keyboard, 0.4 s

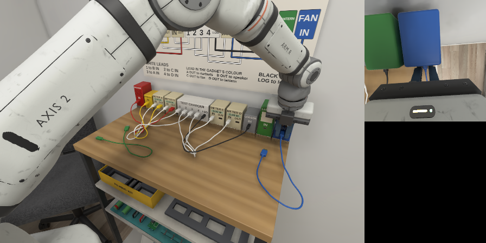R 305 349 505, 13 97 23, 86 0 -50, 16. Base. Camera 398, -2 50 87, 100 5 0

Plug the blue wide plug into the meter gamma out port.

> a4 r15 s6
